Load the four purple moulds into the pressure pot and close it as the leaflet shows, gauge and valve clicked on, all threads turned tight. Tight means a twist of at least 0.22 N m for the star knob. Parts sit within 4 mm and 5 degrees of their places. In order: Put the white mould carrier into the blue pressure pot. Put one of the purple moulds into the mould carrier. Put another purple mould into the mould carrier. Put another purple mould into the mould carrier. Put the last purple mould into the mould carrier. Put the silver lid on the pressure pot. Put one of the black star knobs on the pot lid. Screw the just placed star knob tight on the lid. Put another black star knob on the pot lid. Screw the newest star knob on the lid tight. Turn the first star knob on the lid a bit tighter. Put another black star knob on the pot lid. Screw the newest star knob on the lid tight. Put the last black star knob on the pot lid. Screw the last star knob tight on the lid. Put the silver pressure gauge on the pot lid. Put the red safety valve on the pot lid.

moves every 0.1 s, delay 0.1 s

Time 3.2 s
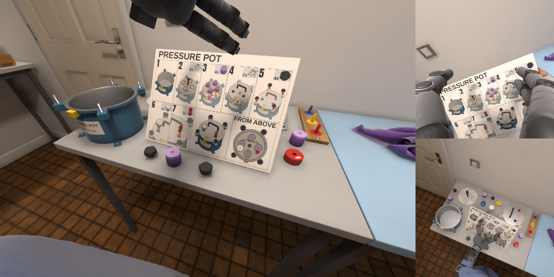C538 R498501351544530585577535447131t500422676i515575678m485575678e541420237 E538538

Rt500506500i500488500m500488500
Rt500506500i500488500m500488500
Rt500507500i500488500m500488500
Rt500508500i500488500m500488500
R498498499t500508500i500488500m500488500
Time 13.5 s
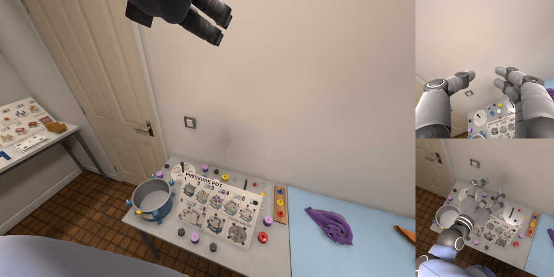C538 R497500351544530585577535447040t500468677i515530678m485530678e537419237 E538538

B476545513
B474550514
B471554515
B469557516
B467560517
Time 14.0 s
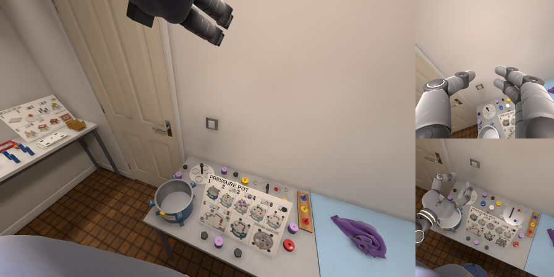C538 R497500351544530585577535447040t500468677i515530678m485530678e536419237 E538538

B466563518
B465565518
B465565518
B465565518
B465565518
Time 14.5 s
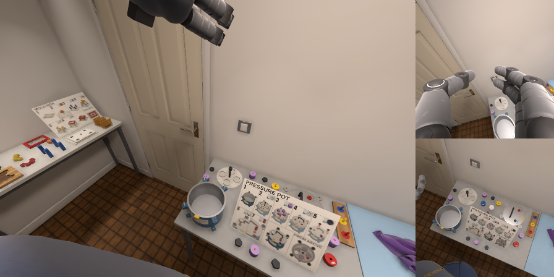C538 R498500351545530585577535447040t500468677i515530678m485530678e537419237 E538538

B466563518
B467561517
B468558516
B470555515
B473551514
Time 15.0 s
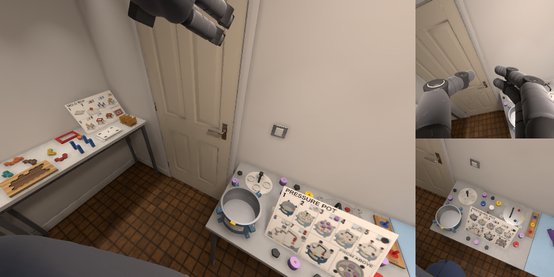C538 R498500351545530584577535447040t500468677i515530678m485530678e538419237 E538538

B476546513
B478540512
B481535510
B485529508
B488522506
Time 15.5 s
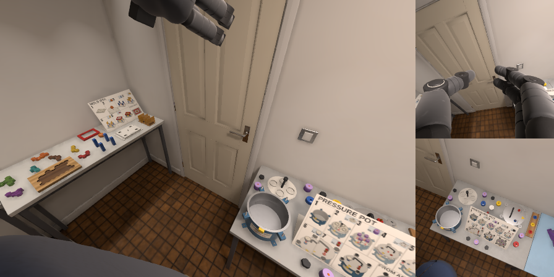C538 R498500351545530584577535447040t500468677i515530678m485530678e542419236 E538538

B491516504
B495509502
hold
hold
hold
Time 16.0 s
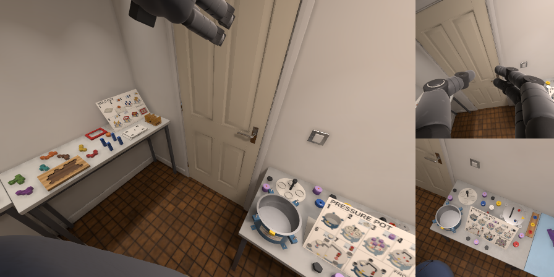C538 R498500351545530584577535447040t500468677i515530678m485530678e542419236 E538538

hold
hold
hold
hold
R499500501
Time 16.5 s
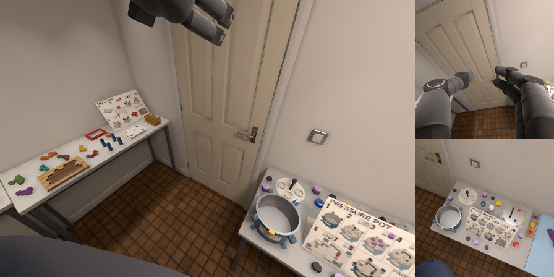C538 R498500351544530585577535447040t500468677i515530678m485530678e541419236 E538538

R501500502
R502500503499500500500
R502500504498499500500
R503500506
R504500508498499501500
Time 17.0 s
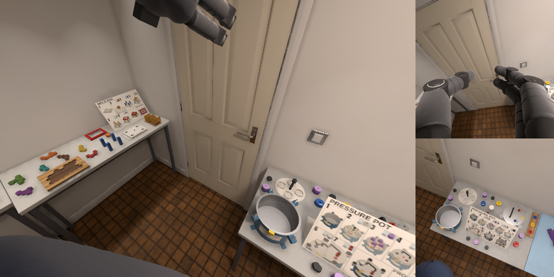C538 R499501353544531584578534447040t500468677i515530678m485530678e544420238 E538538

R505501510497499501500
R507501511497498501500
R508502513497498501500
R510503514497498501500
R511504516497498501500
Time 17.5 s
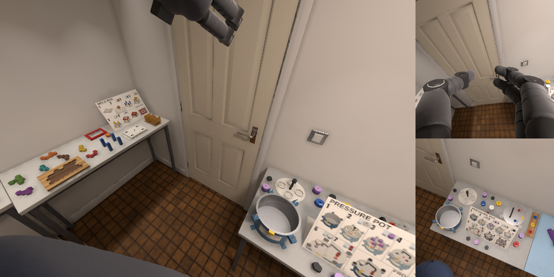C538 R503502358542536584578533447040t500468677i515530678m485530678e551421242 E538538

R512504517496498501500
R514505519496498501500
R515507520496497501500
R517509521496497501500
R519509522496497501500
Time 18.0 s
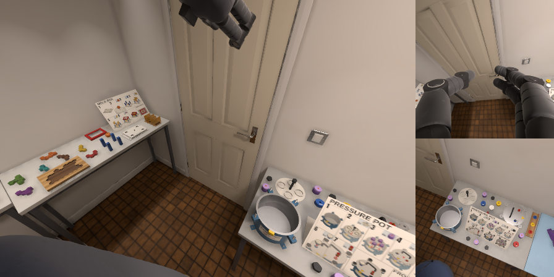C538 R511506369537543582580530448040t500468677i515530678m485530678e566425251 E538538

R520510524496497501500
R522513524495497501500
R524515525495497502500
R525516526496497502500
R527519527496496501500
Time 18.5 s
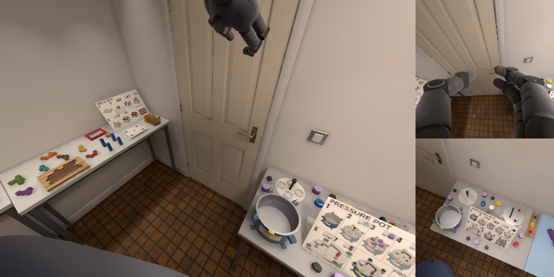C538 R524513382532551580581528449040t500468677i515530678m485530678e583433260 E538538

R528521526496496501500
R530523526496497501500
R531526526496497501500
R533529526496497501500
R534531526496497501500e541533519
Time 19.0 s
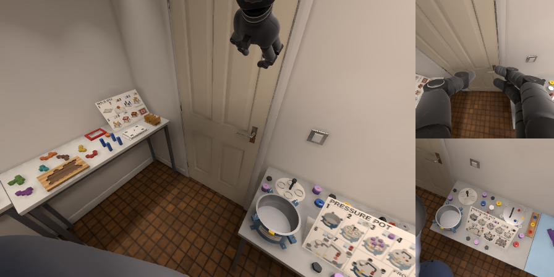C538 R538525395527558577584526451040t500468677i515530678m485530678e597442267 E538538

R536534525496497501500
R536537524496497501500
R537540522496498501500
R536543519496498501500
R537545518496498500500e537540513
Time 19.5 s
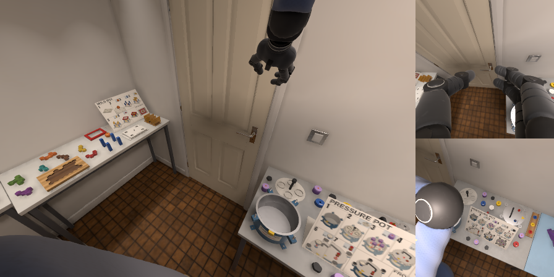C538 R560547409522565573585523453040t500468677i515530678m485530678e619462277 E538538

R538547516497498500500
R538550515497498500500
R539551512496498500500
R537552509496498499500
R536554506497498499500e530543505
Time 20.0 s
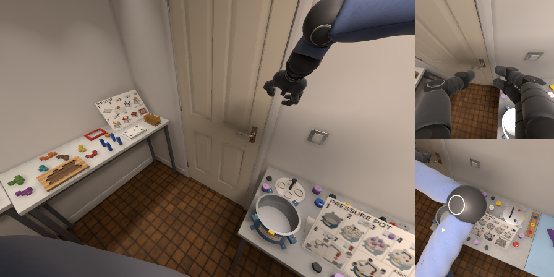C538 R579571416519570569587520455040t500468677i515530678m485530678e632478280 E538538

R535555504497499499500e530546505
R535556502496499499500
R534557500496499499500
R532557498497499499500
R530555495497499499500
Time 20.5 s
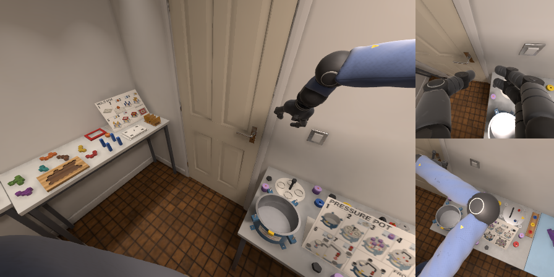C538 R598601418519575564588516456040t500468677i515530678m485530678e646499282 E538538

R528554492496499498500e520541498
R527553491496499498500
R526553490496499498500
R524550488497499498500
R522548486497499498500
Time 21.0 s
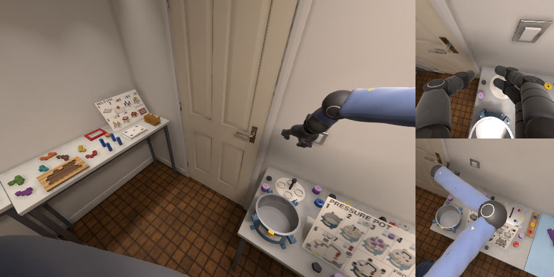C538 R615634413520579558590509457040t500468677i515530678m485530678e656521281 E538538

R520545486497499499500e514535494
R518542486497499499500e513533493
R516539486497499498500e510530495
R514536486497499498500
R512533487497499499500
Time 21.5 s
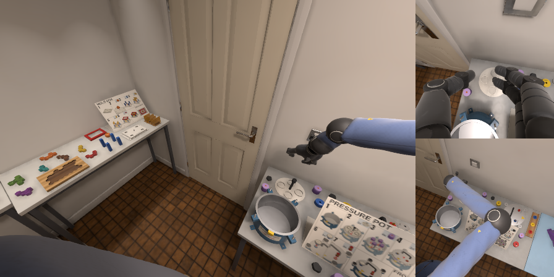C538 R626657406521582554591505458040t500468677i515530678m485530678e662535278 E538538

R511530487498500499500
R510525488498500499500
R508522489498500499500
R506518491498499499500
R504514493
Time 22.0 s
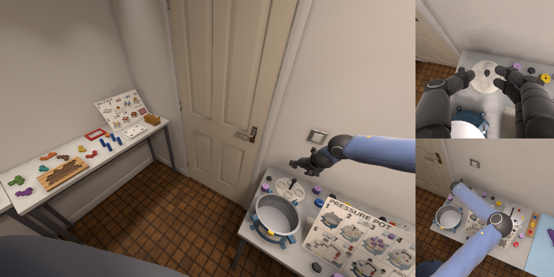C538 R631671400522583551591502459040t500468677i515530678m485530678e664542276 E538538

R502510494499500499500
R501506496
R499502498e502509498
Re502508498
hold
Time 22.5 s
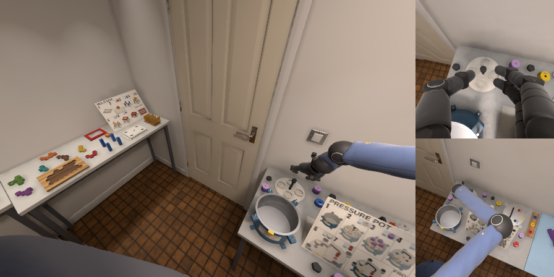C538 R633676398522584550591500459040t500468677i515530678m485530678e665545275 E538538

R499498500
hold
hold
hold
R498498500
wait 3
E494501
E474506
E442513
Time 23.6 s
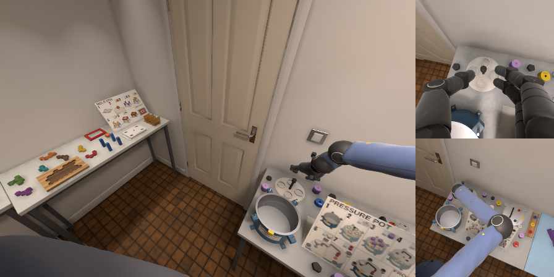C538 R633676398522584550591500459040t500468677i515530678m485530678e665545276 E537538

E408521
E379527
E363530
E361531
E374528
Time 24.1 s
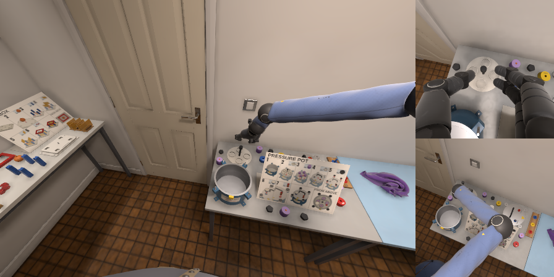C544 R544674442497584554600500505040t500468677i515530678m485530678e628544347 E511544

E400523
E435514
hold
hold
hold
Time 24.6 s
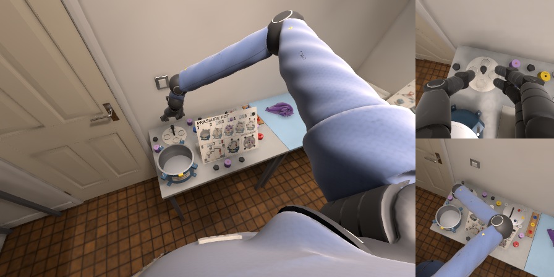C550 R438673439471584546585500553040t500468677i515530678m485530678e557542397 E482550

hold
hold
hold
R498505500
R497513501
R495523505
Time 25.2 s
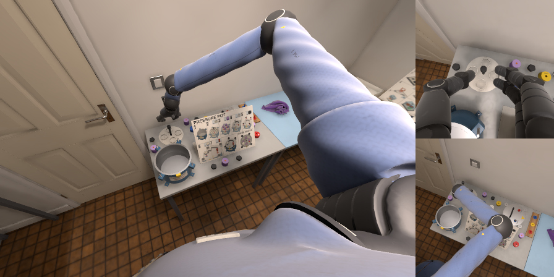C550 R436675439471584546584500554040t500468677i515530678m485530678e555544398 E481550

R494528508
R494525507500499500500
R496517505
R498507502
R499501498
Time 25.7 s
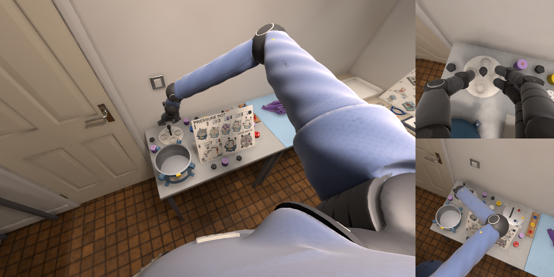C550 R434687443471584545584500554040t500468677i515530678m485530678e551551398 E481550

hold
hold
R498504500
R496511501
R494519503
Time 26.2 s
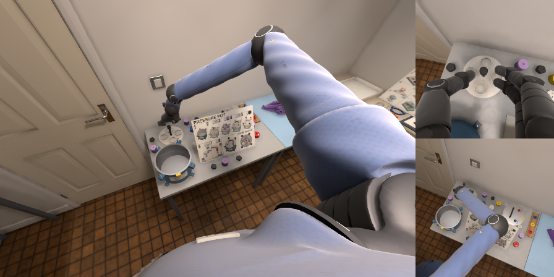C550 R433688443470584545584500554040t500468677i515530678m485530678e551552398 E481550

R492523504
R493524505501500500500e486517499
R495522505e486518498
R496516504
R498511502
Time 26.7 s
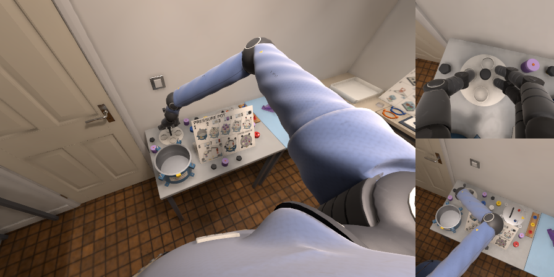C550 R430701446471584546584500554040t500468677i515530678m485530678e545560398 E481550

R499504501
R499500499
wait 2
Rt500504500i500496500m500496500
Rt500512500i500488500m500488500
Rt500512500i500488500m500488500
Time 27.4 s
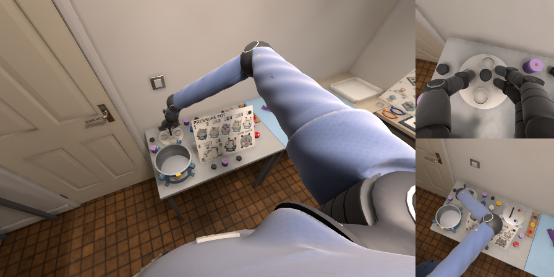C550 R429703446470584546584500554036t500470677i515529678m485529678e544563397 E481550

Rt500505500i500496500m500496500
Rt500508497i500494498m500494498
Rt500518492i500486495m500486495
Rt500528486i500478491m500478491
Rt500527487i500478491m500478491
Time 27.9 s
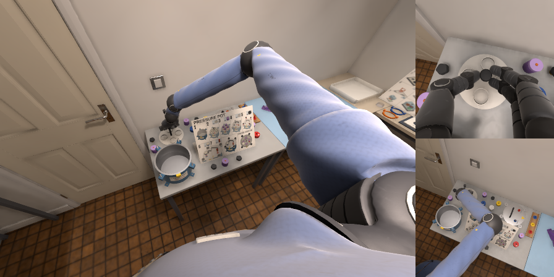C550 R430703446470584546584500554016t500480676i515519678m485519678e544563397 E481550

Rt500527487m500478491
hold
Ri500478491
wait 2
R499490498
R499480497
R499466493
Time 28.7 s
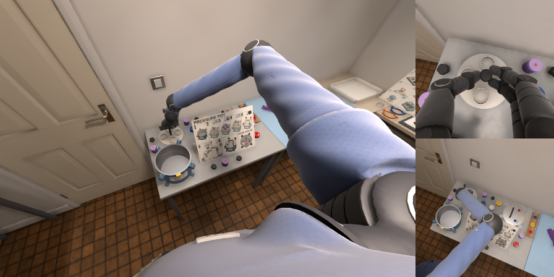C550 R429700446470584546584500554014t500481675i515518677m485518677e544561397 E481550

R498457487
R497448482
R497447477
R497447472
R499449468500501499500e503467498
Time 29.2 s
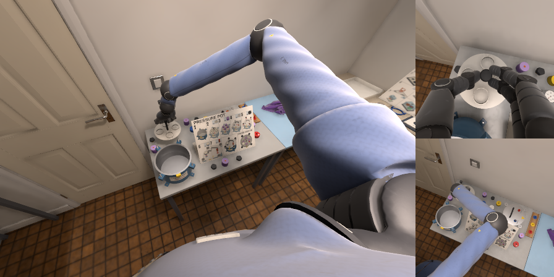C550 R429677438470583546584500554014t500481675i515518677m485518677e549548398 E481550

R501453463e503467497
R504459457499501499500e503472497
R510469451e504480498
R515479448e506484498
R519486446500501500500e505488498
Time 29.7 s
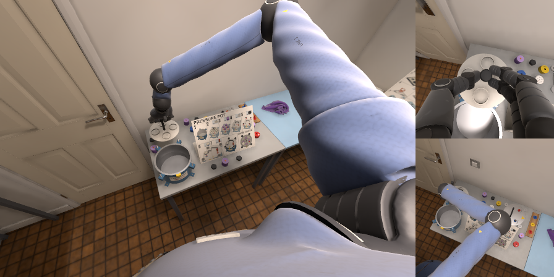C550 R432657417471584546585500553014t500481675i515518677m485518677e552533397 E481550

R522491445e503491498
R524494445e502494499
R524497446499501499500e498494499
R524500446e492496499
R524502446e488497499
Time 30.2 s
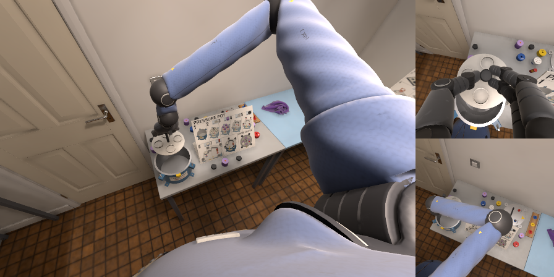C550 R445654387471583547585501552014t500481675i515518677m485518677e551526396 E481550

R522505449e481501499
R518508454e476503499
R512509465
R507507476
R504504487500501499500
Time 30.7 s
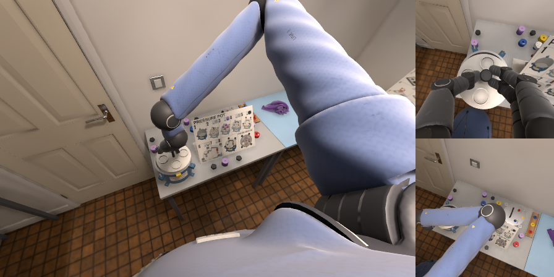C550 R454657368471584547585501552014t500481675i515518677m485518677e541527396 E481550

hold
R500499498
hold
hold
hold
R495499504
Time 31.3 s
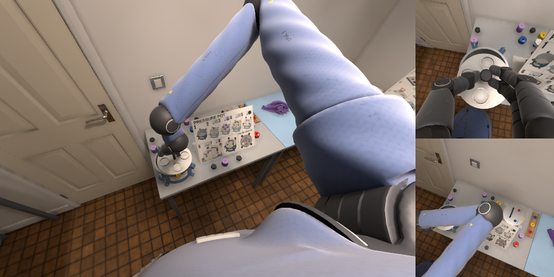C550 R454658367472584547586500552014t500481675i515518677m485518677e539527395 E481550

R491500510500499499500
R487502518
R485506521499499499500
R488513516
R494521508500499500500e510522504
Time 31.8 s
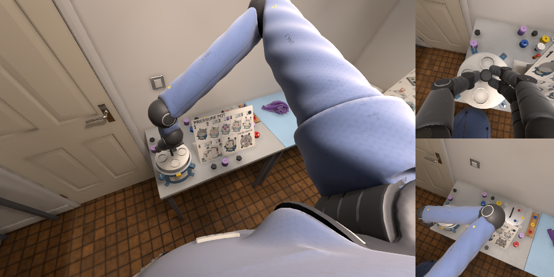C550 R449662376473585546585499552014t500482675i515518677m485518677e543531396 E481550

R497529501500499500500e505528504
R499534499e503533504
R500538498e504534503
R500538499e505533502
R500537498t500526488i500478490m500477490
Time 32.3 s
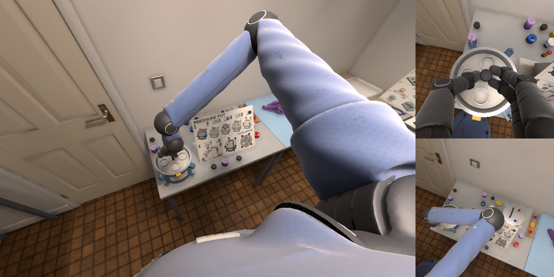C550 R448681376473585545585499553013t500482675i515517677m485518677e543547398 E481550

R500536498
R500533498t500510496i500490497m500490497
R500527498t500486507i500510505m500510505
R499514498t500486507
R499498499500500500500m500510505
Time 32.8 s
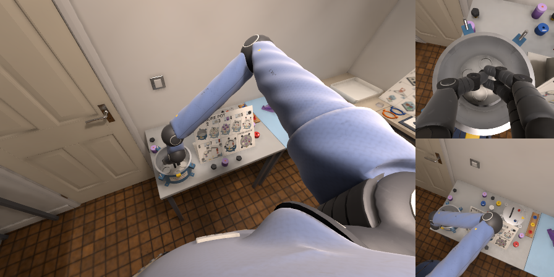C550 R448695376472585545585499553000t500492672i515512676m485507673e543559398 E481550

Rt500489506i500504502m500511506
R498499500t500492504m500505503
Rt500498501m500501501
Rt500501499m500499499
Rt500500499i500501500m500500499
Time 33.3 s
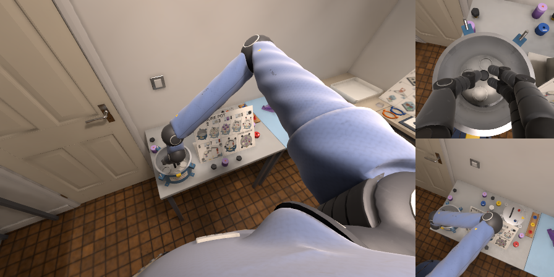C550 R448695376473585545585499553012t500482677i515516678m485517679e543559398 E481550

Rt500491500i500509500m500508500
Rt500486500i500514500m500513500
Ri500512500m500512500
hold
hold
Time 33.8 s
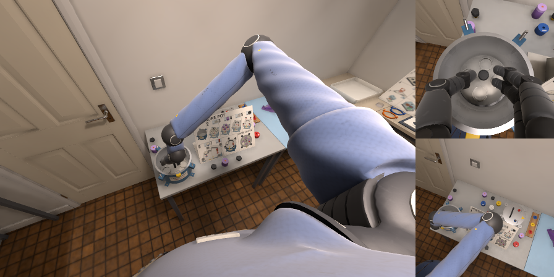C550 R448695376473585545585499553036t500470677i515528678m485528678e543559398 E481550

hold
R499502499
R497507499
R497510499
R497510498
R498507498
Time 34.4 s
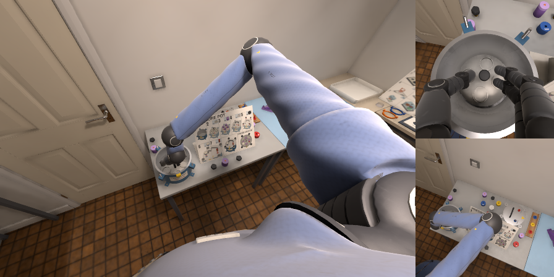C550 R447698377473585545585499553038t500469677i515529678m485530678e542562398 E481550

R499503498
hold
hold
Rt500506500i500494500m500494500
Rt500512500i500488500m500488500
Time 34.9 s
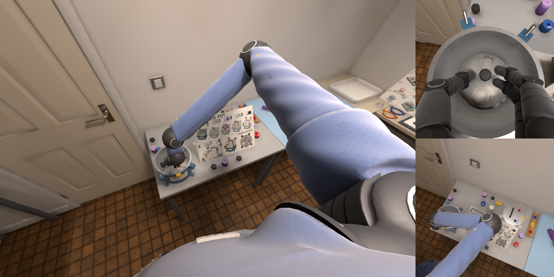C550 R447700376473585545585499553036t500470677i515529678m485529678e542563398 E481550

Rt500512500i500488500m500487500
Rt500505499i500496499m500496499
Rt500513495i500490496m500490496
Rt500523489i500482492m500483492
Rt500528486i500478491m500479491
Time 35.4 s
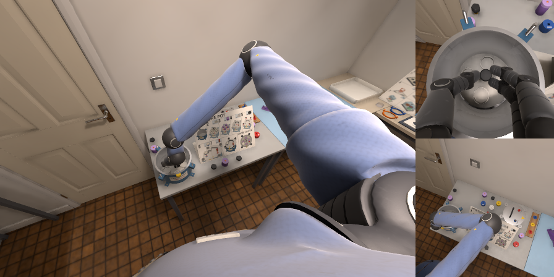C550 R447700376473585545585499553015t500481676i515519677m485518677e542563398 E481550

hold
Rt500527487i500477491m500479492
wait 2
R500496499
R500495499
R501495498500501500500
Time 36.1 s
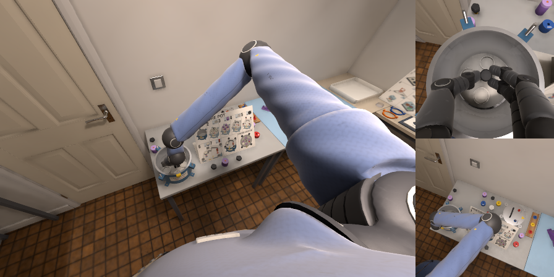C550 R447699376473585545585499553014t500482675i515518678m485517677e543562398 E481550

R501497496
R501498497
R500499498
hold
hold
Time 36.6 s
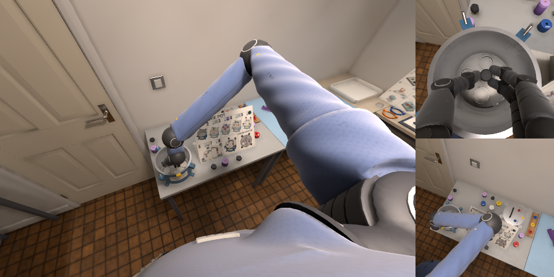C550 R448699376473585545585499552014t500482675i515518678m485517677e542562398 E481550

hold
R500499498
R501500498
R501500498
R501501499
R500502499
R499502498
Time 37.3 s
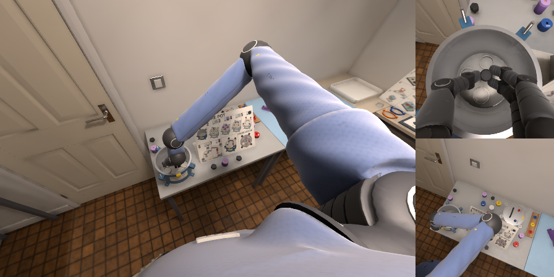C550 R448700376473585545585499552014t500482675i515518678m485517677e543563398 E481550

R499499499
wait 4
R499499498
Rt500524488i500479491m500481492
Rt500511496i500490497m500491497
Rt500499500i500501500m500501500
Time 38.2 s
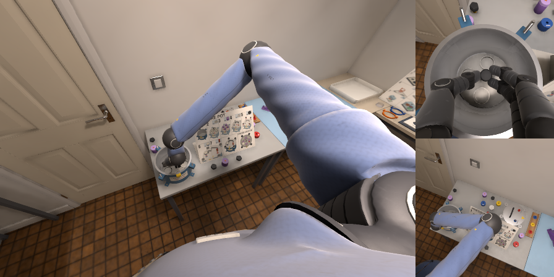C550 R448700376473585545585499552015t500481676i515519678m485518677e542563398 E481550

Rt500498500i500502500m500502500
Rt500497500i500503500m500503500
Rt500497500i500503500m500503500
Rt500492500i500508500m500509500
hold
Rt500495501i500505500m500506501
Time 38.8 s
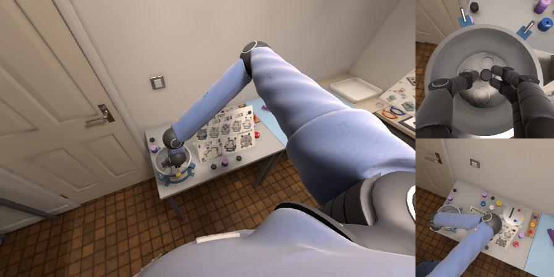C550 R448700376473585545585499552025t500476676i515524678m485523677e543563398 E481550

hold
hold
Rt500499500
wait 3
R500490499
R501480501t500496500i500504500m500504500
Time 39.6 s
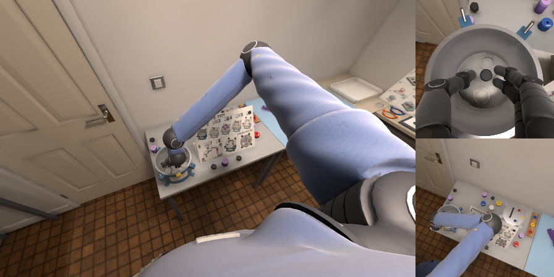C550 R448699376473585545585499552036t500470677i515528678m485529678e543562398 E481550

R500470511t500489500i500511500m500511500
R500465523500501500500
R498465538
R497470547500502500500
R497476553501502500500e524479499
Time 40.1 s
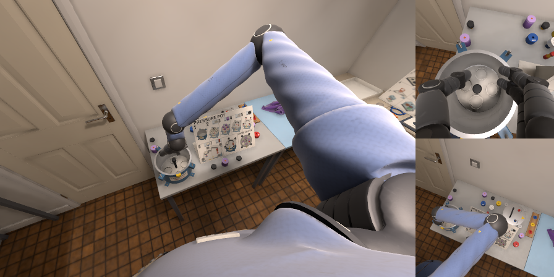C550 R448683391474585546586499551058t500459677i515539678m485539678e552549398 E481550

R497482555501502500500e521485499
R497490556500502500500e520494499
R497495557500503501500e515500500
R499503557501503501500e511506500
R501509556501502501500e508510501
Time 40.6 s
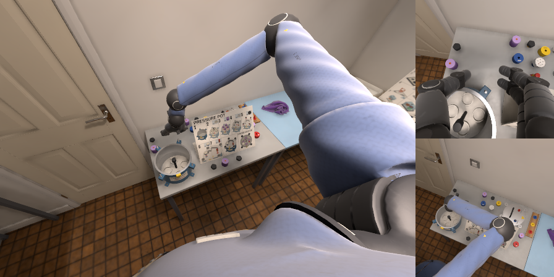C550 R447679422476585547588499547058t500459677i515539678m485540678e560545398 E481550

R504514555501502501500
R508515554501503501500
R513517552501503501500
R515519551501503501500
R516523550
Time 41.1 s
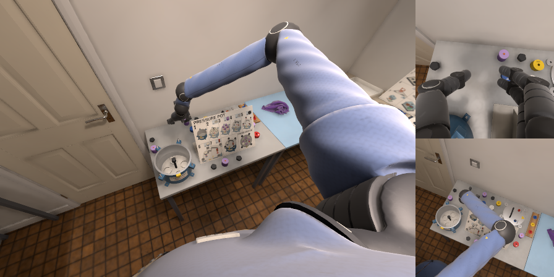C550 R451687448477585548590500543058t500459677i515539678m485540678e562550398 E481550

R514525549501502501500
R512527544
R509527538501501500500
R505524525e488521499
R501518513e489516499
